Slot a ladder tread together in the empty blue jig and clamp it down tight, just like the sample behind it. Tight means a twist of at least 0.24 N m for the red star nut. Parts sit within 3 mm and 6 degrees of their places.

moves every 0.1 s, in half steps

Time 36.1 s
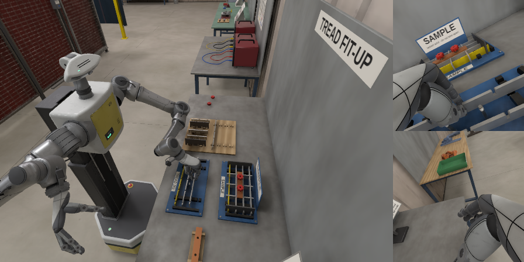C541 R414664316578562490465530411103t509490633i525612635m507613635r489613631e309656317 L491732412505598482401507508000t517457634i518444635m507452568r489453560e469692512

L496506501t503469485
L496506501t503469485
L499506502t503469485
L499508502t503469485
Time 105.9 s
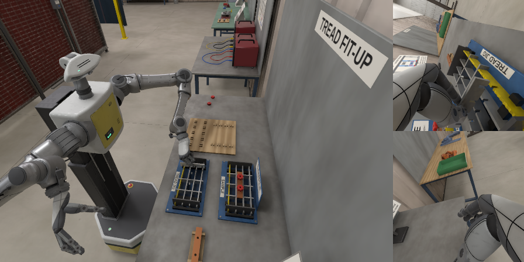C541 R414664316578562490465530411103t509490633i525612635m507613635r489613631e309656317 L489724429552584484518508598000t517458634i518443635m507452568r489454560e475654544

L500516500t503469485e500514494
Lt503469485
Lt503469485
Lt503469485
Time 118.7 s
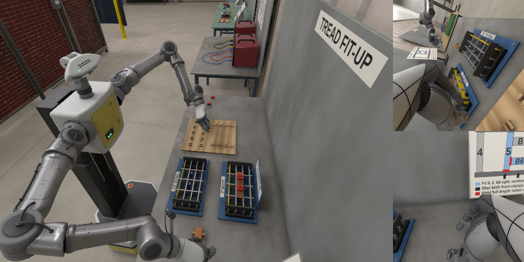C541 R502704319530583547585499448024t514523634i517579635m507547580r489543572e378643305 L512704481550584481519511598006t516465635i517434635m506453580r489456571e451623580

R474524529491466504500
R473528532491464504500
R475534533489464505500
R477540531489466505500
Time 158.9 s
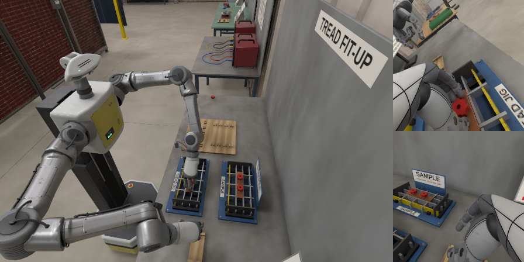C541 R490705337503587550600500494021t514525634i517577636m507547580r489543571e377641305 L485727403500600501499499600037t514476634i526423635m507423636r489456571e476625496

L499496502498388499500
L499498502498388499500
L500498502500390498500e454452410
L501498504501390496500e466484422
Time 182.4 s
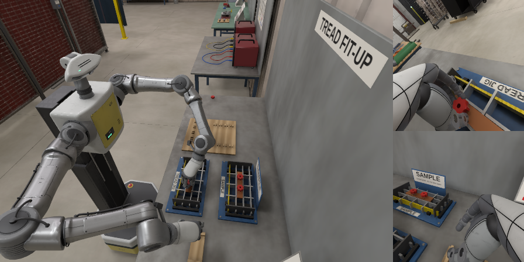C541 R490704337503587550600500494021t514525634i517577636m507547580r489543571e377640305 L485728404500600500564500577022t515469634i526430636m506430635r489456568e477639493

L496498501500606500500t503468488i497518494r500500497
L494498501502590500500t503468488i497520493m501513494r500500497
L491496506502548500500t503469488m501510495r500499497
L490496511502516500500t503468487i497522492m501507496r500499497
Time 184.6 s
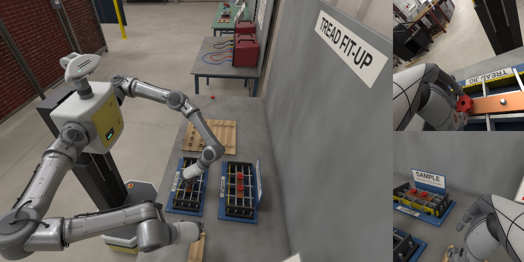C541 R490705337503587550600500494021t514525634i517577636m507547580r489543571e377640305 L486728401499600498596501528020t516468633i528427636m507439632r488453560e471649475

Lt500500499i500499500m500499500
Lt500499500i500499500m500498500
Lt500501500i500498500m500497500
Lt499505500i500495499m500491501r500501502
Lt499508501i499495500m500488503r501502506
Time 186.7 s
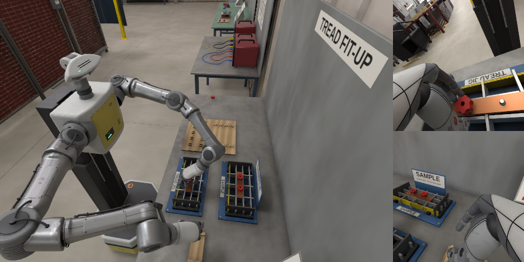C541 R490705337503587550600500494021t514525634i517577636m507547580r489543571e377640305 L486727401500600500596500527038t514476634i525422636m507423635r489457571e471649474

L493472522
L498456540500494500500
L503448559500488500500t500501500i500499500m500498500
L511460584498480500500t500502500i500498500m500497500
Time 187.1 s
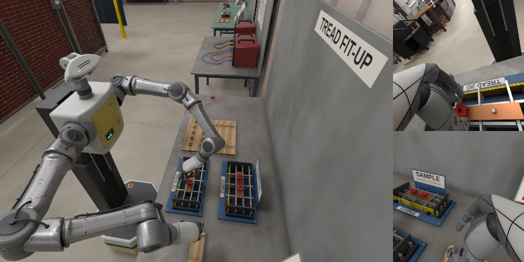C541 R490705337503586550600500494021t514525634i517577636m507547580r489543571e377640305 L486720409501600500595499532038t514476634i525422636m507422635r489457571e475639484

L516480603498474500500m500498500
L516494611500470502500
L516498611500470502500
L516500611500470502500e501480607
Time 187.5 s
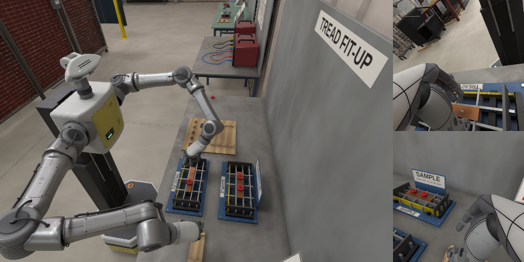C541 R490704337503587550600500494021t514525634i517577636m507547580r489543571e377640305 L490717431501600500586499551042t514478634i525421636m507420635r489457571e479631510

L518498611500468502500e493480603
L516498610500468502500
L516498610500466502500
L518498611500466500500
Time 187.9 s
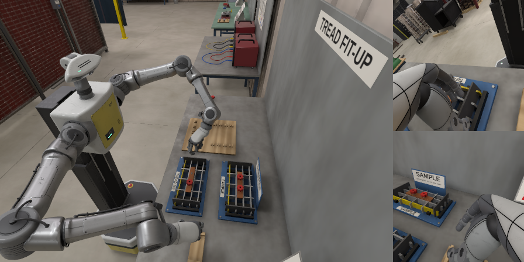C541 R490704337503586550600500494021t514525634i517577636m507547580r489543571e377640305 L495717454500600500571500570042t514478634i525421636m507420635r489457571e476626534

L518500611500466500500
L516500611500464500500
L516500610500464500500
L515498608500462502500
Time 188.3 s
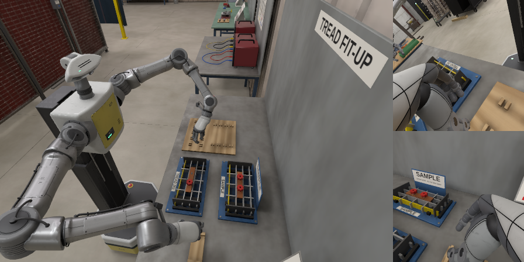C541 R490704337503587550600500494021t514525634i517577636m507547580r489543571e377640305 L499717478501600500550500587042t514478634i525421636m507420635r489457571e468625557

L517498605500462502500e455494573
L517500605500462500500e453494568
L516498603500464500500
L516498603500464500500
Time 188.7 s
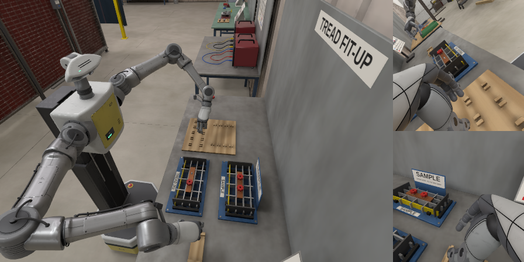C541 R490704337503587550600500494021t514525634i517577636m507547580r489543571e377640305 L503717500500600499523501597042t514478634i525421636m507420635r489457571e457623573

L516500603500462500500e448514563
L516500601502462500500
L514500602502462500500
L516498601500462500500
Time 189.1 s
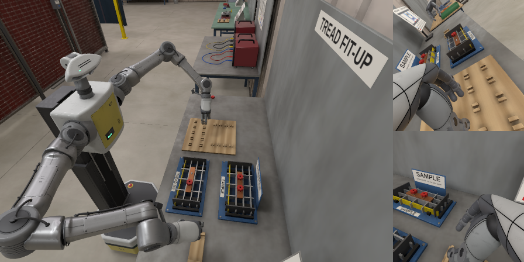C541 R490704337503587550600500494021t514525634i517577636m507547580r489543571e377640305 L508718522500600500495500600042t514478634i525421636m507420635r489457571e446625586

L516498601500462500500
L516498601500464500500
L516500603502464500500
L516500603502462500500e463510526
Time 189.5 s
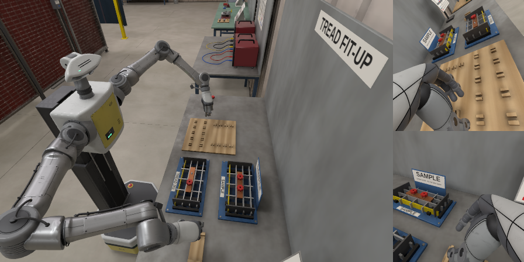C541 R490704337503587550600500494021t514525634i517577636m507547580r489543571e377640305 L512718544500600499468500595042t514478634i525421636m507420635r489457571e436626594

L517498605500462500500
L515498608500462500500
L515498608501464498500
L515500606501464498500
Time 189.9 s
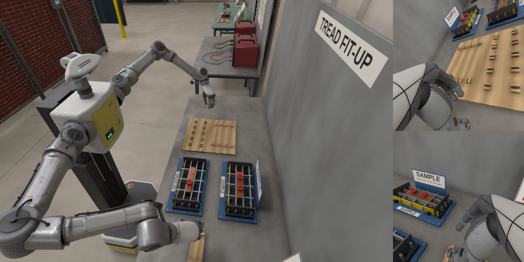C541 R490704337503587550600500494021t514525634i517577636m507547580r489543571e377640305 L516718567500600499442501582042t514478634i525421636m507420635r489457571e429627598

L517500605502464500500
L517500607502464500500
L517498607502466500500
L517498607502468500500
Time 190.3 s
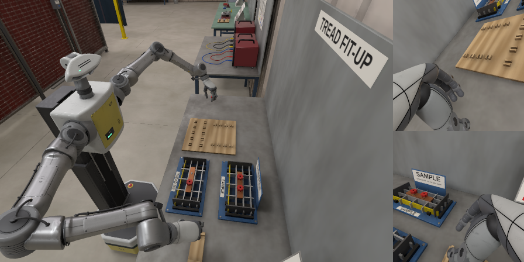C541 R490704337503587550600500494021t514525634i517577636m507547580r489543571e377640305 L520718590500600499423500564042t514478634i525421636m507420635r489457571e426630600

L517498607502468500500
L517500607502468500500
L517500605502470500500e529528491
L518502603502472500500e535534485
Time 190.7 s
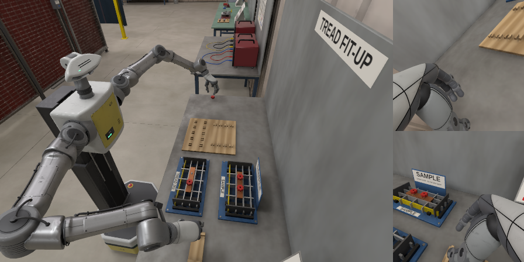C541 R490704337503587550600500494021t514525634i517577636m507547580r489543571e377640305 L525718614499600499410500544042t514478634i525421636m507420635r489457571e430635599

L519508598501474498500e537554484
L513526577502480500500e535572485
Re506502500 L507544552502486500500e530578486
L504556526504492499500
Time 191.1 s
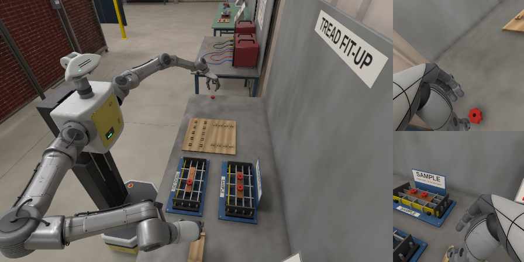C541 R490704337503587550600500494021t514525634i517577636m507547580r489543571e377640305 L528723631500600498405500530042t514478634i525420636m507420635r489457571e436648596

L501562506
L499552496502500500500
L497534497
L497516497
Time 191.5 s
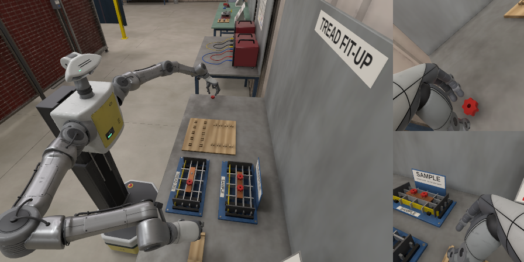C541 R490704337503587550600500494021t514525634i517577636m507547580r489543571e377640305 L529734633500600499404500529042t514478634i525421636m507420635r489457571e439658595

hold
hold
hold
hold
hold
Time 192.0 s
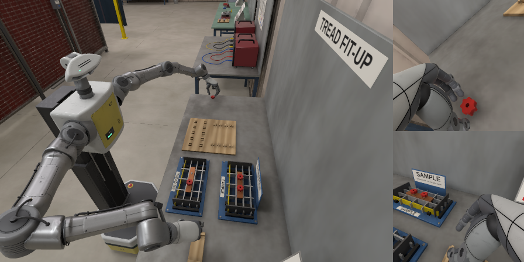C541 R490704337503587550600500494021t514525634i517577636m507547580r489543571e377640305 L529735632500600500404500529042t514478634i525421636m507420635r489457571e439659594

L497496495
L496496493
hold
hold
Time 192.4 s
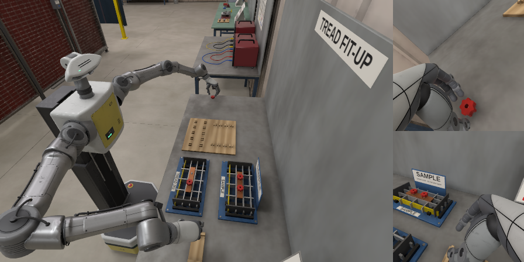C541 R490704337503587550600500494021t514525634i517577636m507547580r489543571e377640305 L529735632500600500404500529042t514478634i525420636m507420635r489457571e438657595

L498500492
L501502487
L501510487
L498518490t500498500i500503500m500502500
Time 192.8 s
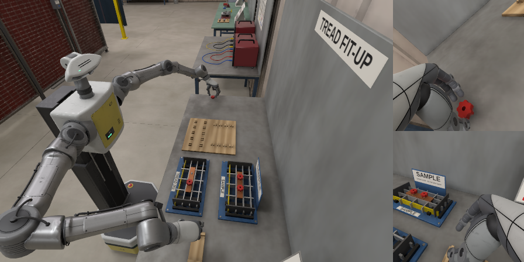C541 R490704337503587550600500494021t514525634i517577636m507547580r489543571e377640305 L529737630500600500404500529041t514478634i525421636m507420635r489457571e438657595

L497520495t501495500i500506500m500505500
L498514499t501495500i500506500
L498508499t501496500i500506500m500505500
L498502499t501496500i500506500m500505500
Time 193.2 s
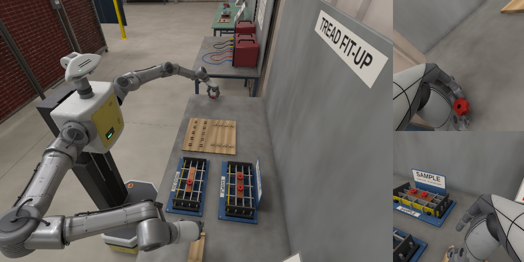C541 R490704337503587550600500494021t514525634i517577636m507547580r489543571e377640305 L529740630500600500404500529029t515473634i526428636m507427635r489457571e439660594

Li500506500m500505500
Lt500501500i500501499m500505500
Lt500496499i500504499m500501499
Lt501486497i499507498m500504498r500500498
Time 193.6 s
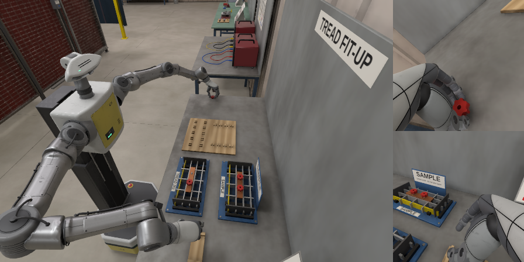C541 R490704337503587550600500494021t514525634i517577636m507547580r489543571e377640305 L529740629500600500404500529027t515473634i526431636m507430635r489457571e439660594

Lt502478494i498510497m500507497r500500497
Lt502477494i498511497m500509497r500500497e500512498
Lt502478494i498513497r500500497e496522499
Lt502479494r500500497e493530498
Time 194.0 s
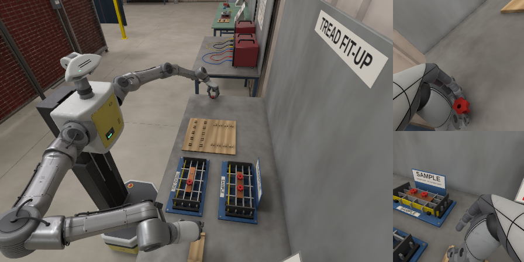C541 R490704337503587550600500494021t514525634i517577636m507547580r489543571e377640305 L529740629500600500404500529024t515470634i526430636m507430635r489456567e438662595

Lt502479494i498513496r500500497e495532495
Lt501482495i498512496m499508497r500499497e499532494
Lt501485496i499510497m499506498r500499497e500532492
Lt501485496r500499497e501530489
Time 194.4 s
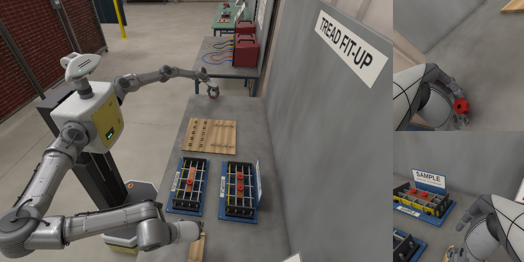C541 R490704337503587550600500494021t514525634i517577636m507547580r489543571e377640305 L529740630500600500404500529025t515471634i526431636m506430635r489455563e437668594

Lt501485496r500499497e505530488
Lt501485496e507528486
Lt501484496r500499499e507522486
Lt501484496r500499499e509518485
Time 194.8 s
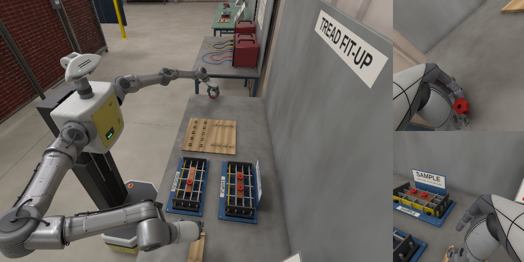C541 R490704337503587550600500494021t514525634i517577636m507547580r489543571e377640305 L529740630500600500404500529025t515471634i526431636m506430635r489454560e437673593

Lt501483496i498510497e511518485
Lt501483496e511516485
Lt501483495m500507497e511512485
Lt501482495i498511497e511508485
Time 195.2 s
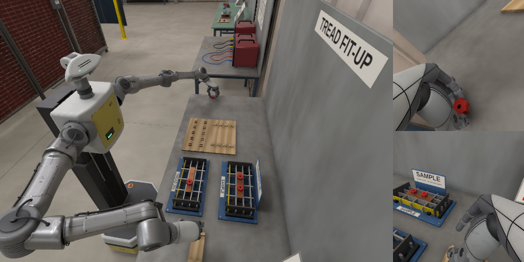C541 R490704337503587550600500494021t514525634i517577636m507547580r489543571e377640305 L529740630500600500404500529025t515471634i526431636m506430635r489454560e438675591

Lt501482495e511508485
Lt501481494e511506487
Lt501481494i498511496e510504489
L497494497t501481495e506502492
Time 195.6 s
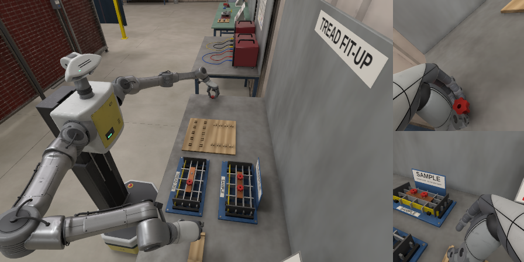C541 R490704337503587550600500494021t514525634i517577636m507547580r489543571e377640305 L529740630500600500404500529024t515471634i526431636m506430635r489454560e439676590

L497482497t501482495e498498499
L496464499t501482495
L495434497t501481495
L495414487t501481495
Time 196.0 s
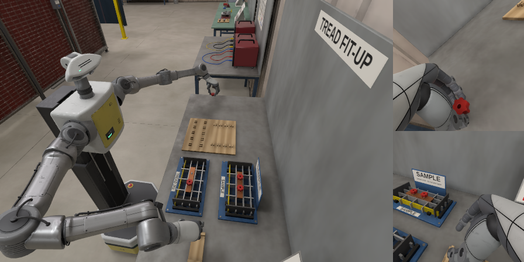C541 R490704337503587550600500494021t514525634i517577636m507547580r489543571e377640305 L529731629500600500404500529025t515471634i526431636m506430635r489454560e436674593

L490414459500504500500t501480494
L484426430500506498500t502478493i498513496m500508497
L480454406500508498500t502478493
L477480392498510500500t501479494
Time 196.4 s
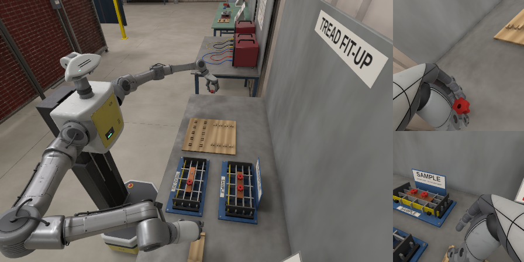C541 R490704337503587550600500494021t514525634i517577636m507547580r489543571e377640305 L526718614500600502406500533024t515471634i526431636m507430635r489454560e422668603

L477496386496510501500t501479494e461498516
L479498386496510499500t501479494e472500511
L477498386496510501500t501479493e477498508
L477498386498510500500t501479493
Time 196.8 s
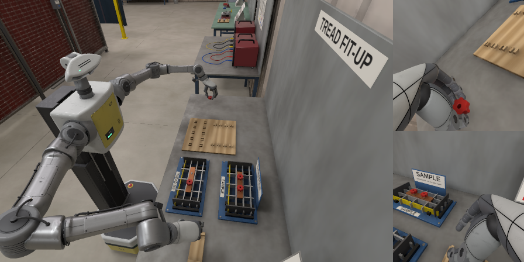C541 R490704337503587550600500494021t514525634i517577636m507547580r489543571e378640305 L521718590500600501408500539024t515471634i526431636m507430635r489454560e414666606

L478498388498510500500t501479493
L477498386496510501500t501479494
L477498386496510501500t501479494
L479498386498512500500t501479494
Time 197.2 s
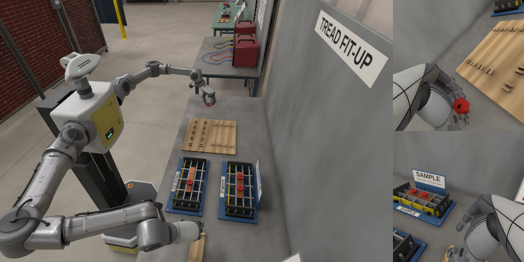C541 R490704337503587550600500494021t514525634i517577636m507547580r489543571e378640305 L516718566500600501411500546024t515471634i526431636m507430635r489454560e414664607

L480498388498512500500t501479494
L479498392498510500500t501479494
L481498408498508500500t501479494e525530485
L484498421498508499500t501479494e521598470
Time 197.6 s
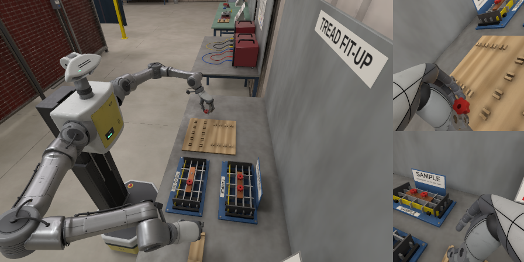C541 R490704337503587550600500494021t514525634i517577636m507547580r489543571e378640305 L512718544500600501415500552024t515471634i526431636m507430635r489454560e418666605

L487498431498506500500t501479494e520652448
L485500425498506500500t501479494e529668420
L480500406500508500500t501479494e540652399
L478500390500510500500t501478494e547630387
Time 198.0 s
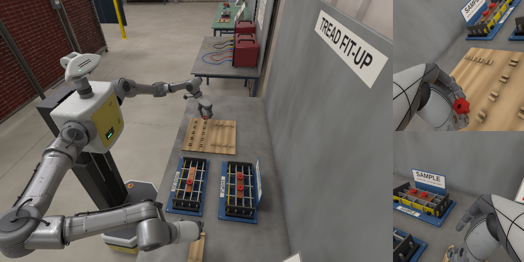C541 R490704337503587550600500494021t514525634i517577636m507547580r489543571e377640305 L509718526501600499418501557024t515471634i526431636m507430635r489454560e423698590

L480498388502510501500t501478493e549600386
L478498388502510501500t501479493e547580387
L478496388500510500500t501479493e544564388
L478498388500510500500t501479494e538552391
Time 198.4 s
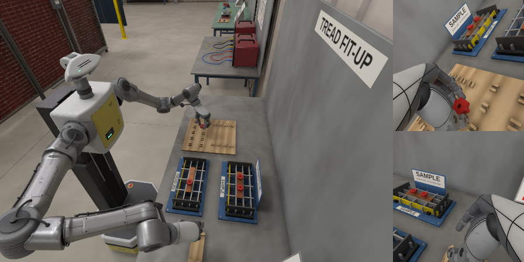C541 R490705337503587550600500494021t514525634i517577636m507547580r489543571e378640305 L504718505500600500421500561024t515471634i526431636m507430635r489454560e432717566

L478498388500510500500t501479494e534542392
L478498390500510500500t501479494e529534396
L479498392500510500500t501479494e525526397
L479498392500510500500t501479494e520520400
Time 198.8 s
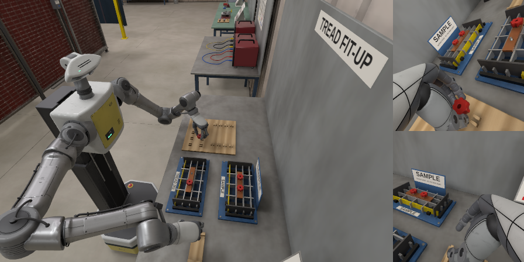C541 R490705337503587550600500494021t514525634i517577636m507547580r489543571e377640305 L499718478500600500426500568024t515471634i526431636m507430635r489454560e437725543

L476498390500510500500t501479494e517514403
L478498390500510500500t501478494e513510404
L479498392500510500500t501478493e509506407
L479498392500510498500t501479493e506502410
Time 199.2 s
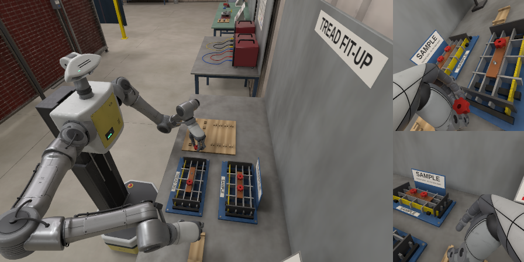C541 R490705337503587550600500494021t514525634i517577636m507547580r489543571e377640305 L494718454500600501432499573024t515471634i526431636m507430635r489454560e440727523

L477498392498510499500t501479493e502500413
L479498392498510500500t501479494e503496415
L479498394498510500500t501479494e499492416
L479504402500508498500t501479494e494492427
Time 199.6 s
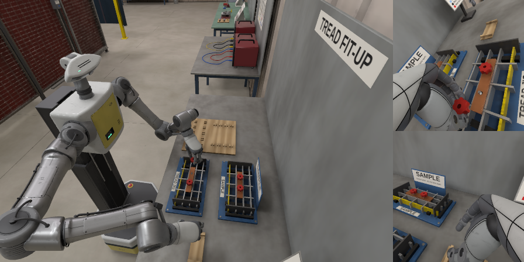C541 R490704337503587550600500494021t514525634i517577636m507547580r489543571e377640305 L490718430499600501437499578024t515471634i526431636m507430635r489454560e440726504

L480514414500506498500t501479494e490496445
L488522443498504499500t501479494
L494526475t501479494
L497520497498502499500t501479493
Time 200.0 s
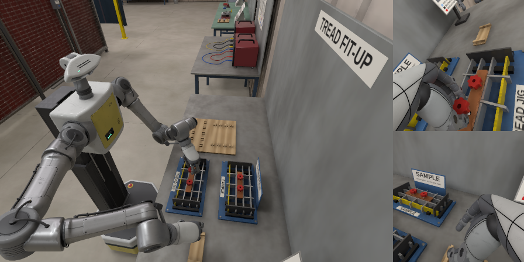C541 R490705337503587550600500494021t514525634i517577636m507547580r489543571e377640305 L487723420500600501439500579024t515471634i526431636m507430635r489454560e437726496

Lt501478493
Lt501479494
Lt501479494
Lt501479494
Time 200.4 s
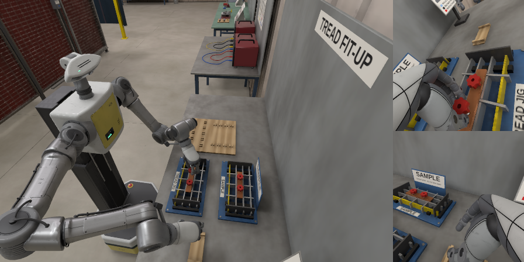C541 R490705337503587550600500494021t514525634i517577636m507547580r489543571e377640305 L487724420500600500440500580024t515471634i526431636m507430635r489454560e437727497

Lt501479494
L499498504t501479494
L500498506t501479493
L500498506t501479493
Lt501479494
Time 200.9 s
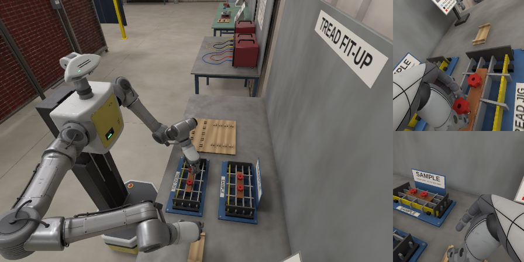C541 R490704337503587550600500494021t514525634i517577636m507547580r489543571e377640305 L488724420500600500440500580024t515471634i526431636m507430635r489454560e437727497

Lt501479494
Lt501479494
Lt501479494
L498500500t501479494
L498502500t501479494
L498506500t501479494
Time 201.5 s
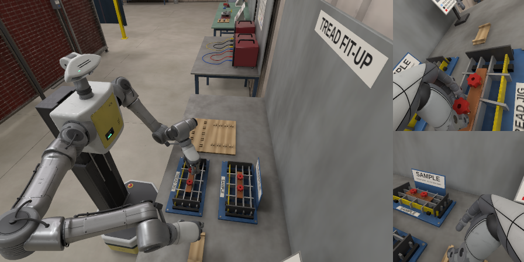C541 R490705337503587550600500494021t514525634i517577636m507547580r489543571e377640305 L488724420500600500440500580024t515471634i526431636m507430635r489454560e437727497

L499508502t501479494
L499508502t501479493
L499508502t501479493
L499506502t501479494
